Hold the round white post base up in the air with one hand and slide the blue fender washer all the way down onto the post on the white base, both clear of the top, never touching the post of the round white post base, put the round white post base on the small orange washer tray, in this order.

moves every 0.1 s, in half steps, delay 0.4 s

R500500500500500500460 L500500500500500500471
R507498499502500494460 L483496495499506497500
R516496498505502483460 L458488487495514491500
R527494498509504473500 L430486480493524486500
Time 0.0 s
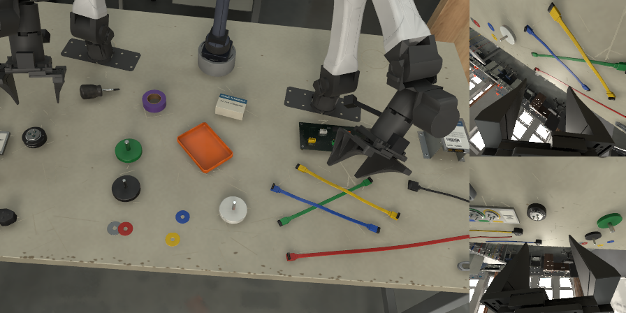C557 R411679391504581442596512523075 L570680358456572447587548494075

R538490496509502467500 L413492475494530483500
R543488496511502463500 L399498472495536481500
R545486495511502461500 L395502472495536481500
R547488495511502461500 L394504474493536480500
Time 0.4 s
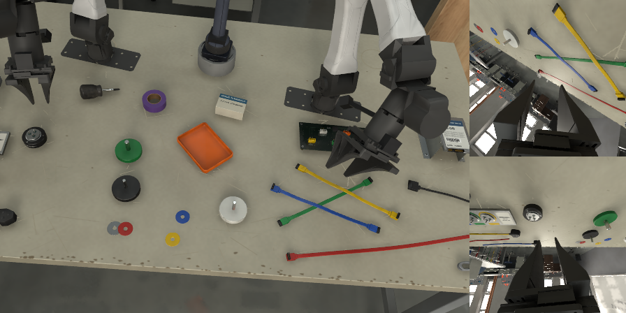C557 R413679391509582444597505523020 L565680357455573449588545487046

R552488495511502461500 L393506476493536480500
R552488495511502461500 L397506478495536481500
R550486494511502461500 L397508478495536481500
R552488495512502460500 L397508478495536481500
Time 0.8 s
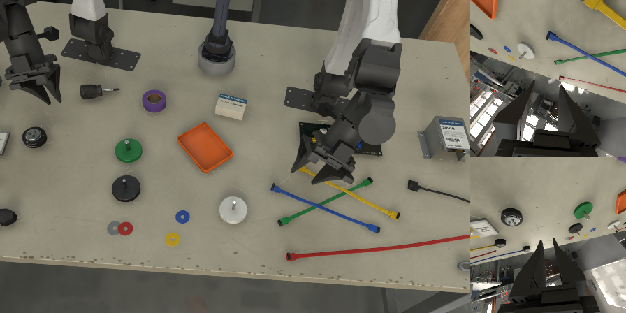C557 R421677390529582450596479521020 L546679352454577457588533465046

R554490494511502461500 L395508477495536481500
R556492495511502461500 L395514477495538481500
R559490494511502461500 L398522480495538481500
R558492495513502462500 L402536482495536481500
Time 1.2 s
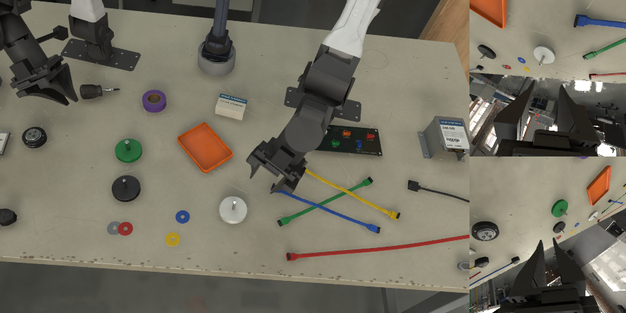C557 R431675389549575455587454518020 L525681347454582465580520443046

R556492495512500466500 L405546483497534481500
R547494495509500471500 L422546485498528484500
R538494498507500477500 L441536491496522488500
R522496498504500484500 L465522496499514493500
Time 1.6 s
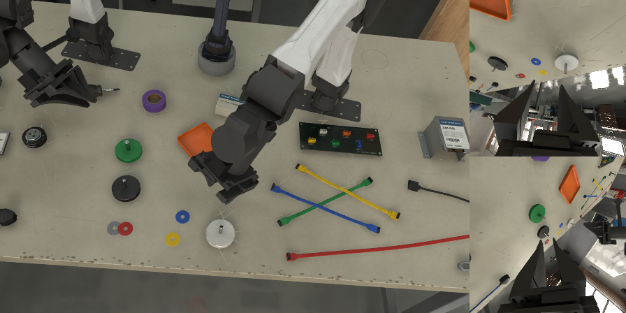C557 R442673388566563460572432512020 L505683342457586472564508424046

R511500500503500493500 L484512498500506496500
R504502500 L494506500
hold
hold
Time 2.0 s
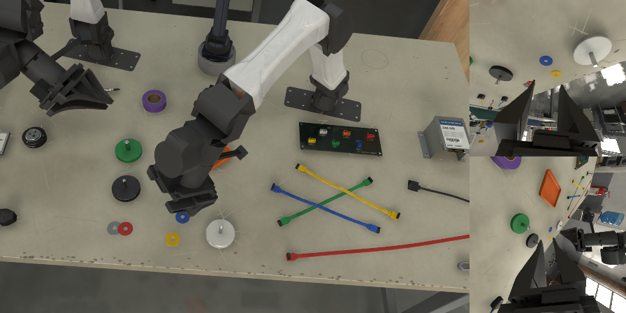C557 R451671387577553463559420507020 L491691339461589477551500414046

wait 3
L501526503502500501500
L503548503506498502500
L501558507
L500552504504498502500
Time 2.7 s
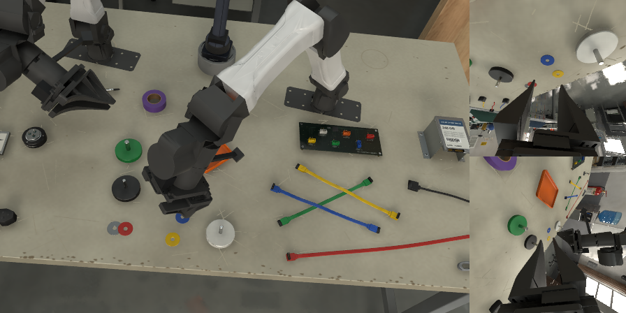C557 R451671387577551463558419507020 L489691339461589477550500413046

L500542500
L500534500502500501500
L500530500502500501500
L502528501
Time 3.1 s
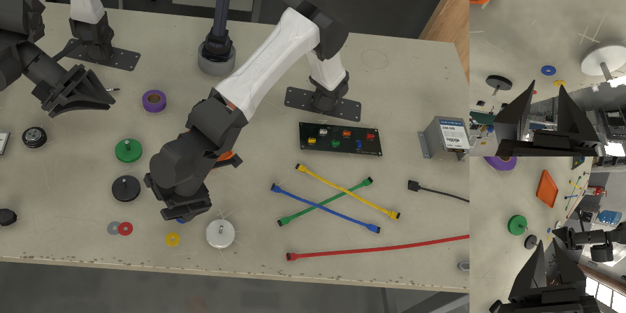C557 R451671387577551463558419507020 L490699340460589479550502413046

L504522502
hold
hold
hold
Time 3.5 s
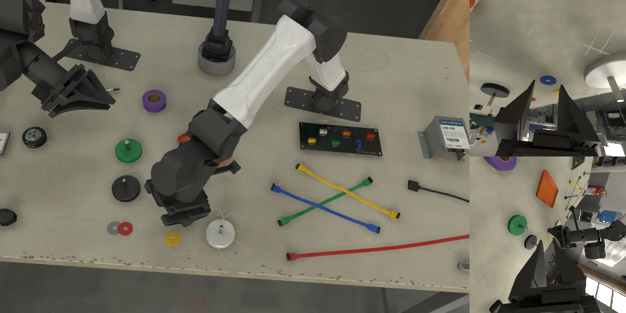C557 R451671387577551463558419507020 L489705340459589479550503414046

hold
hold
L504516502503500499480
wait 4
L503516503503500499497
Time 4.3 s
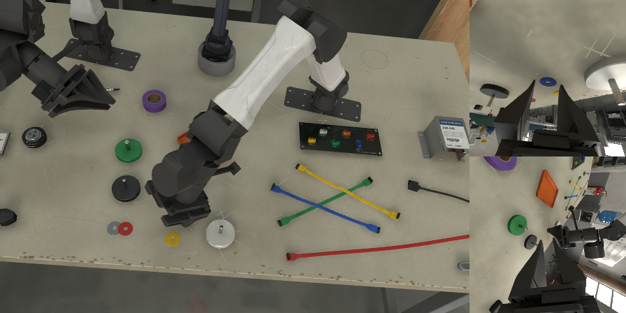C557 R451671387577551463558419507020 L489705340459589479550503414035

hold
L505516504503500497497
L504518506503500497497
L504498510503504499497
L507464516500510500497
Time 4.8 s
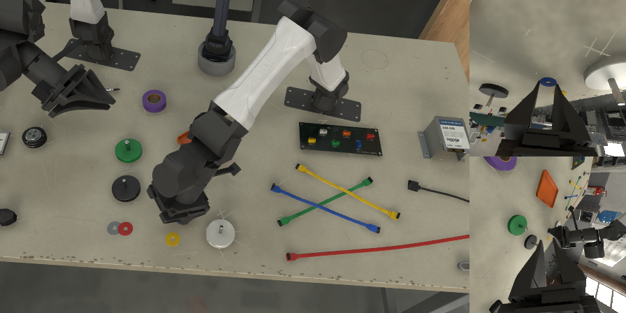C557 R451671387577551463558419507020 L489705339458588479550503414029

R512504492502502496500 L508428527499518502497
R531508478501506492500 L512400535498524506497
R553508465502508484500 L512394546496530509497
R574502461505508476500 L517406559497534512497
R589494467508506471500 L523424570498538510497
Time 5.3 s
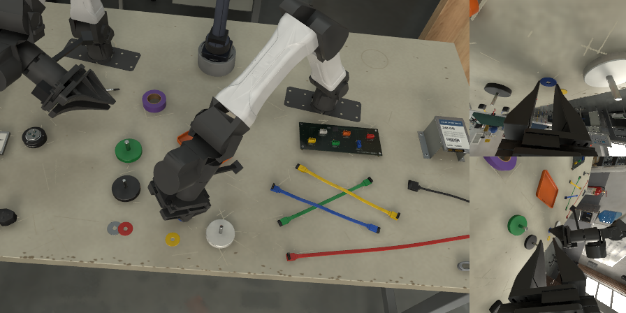C557 R451671387577551463557418507020 L490701342458589481546504411029

R591484483509504467500 L527444576501540509497
R588478501510500465500 L527454578501540509500
R583472514510496465500 L529456579501538509500
R576472520510492470500 L527454576500536511500
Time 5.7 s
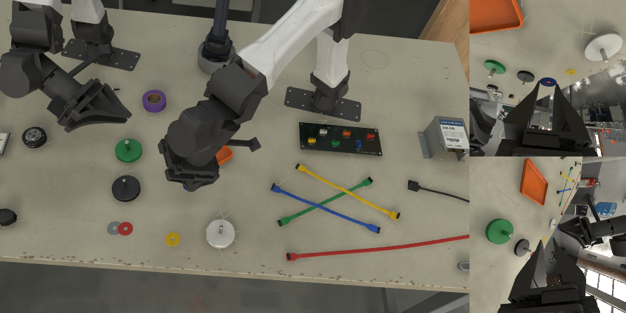C557 R463672380581543459547412502020 L493683351449586490527504404029

R568476519510492476500 L526456569500534511500
R558486511507494483500 L522464558501530509500
R548494498 L518472546500524504500
R533500492 L511482531501516503500
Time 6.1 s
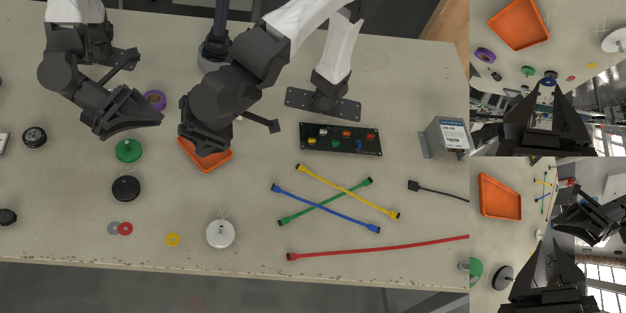C557 R480667379588525461526404496020 L498673366444582504500505400029

hold
R505500498498500499500 L500494506499502502500
hold
hold
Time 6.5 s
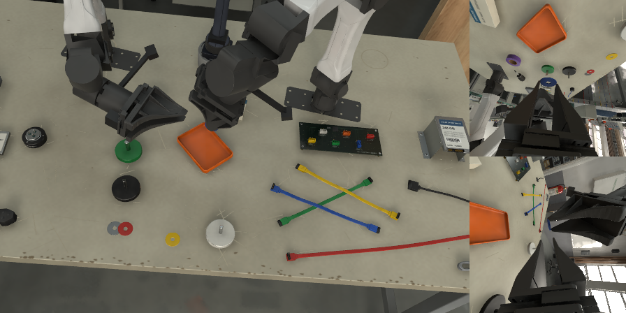C557 R490664380592518464517402494020 L502667376441580515482505402029

L500498500
hold
hold
hold
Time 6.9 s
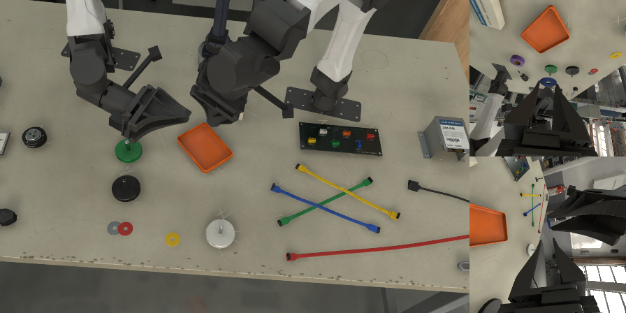C557 R491664380592517464517402495020 L502667377441579516480505402029

hold
R518504509498500495500
R534506516495498491500
R540504514495498491500
R536498502494500493500
R530496495
R526502493
R517502496
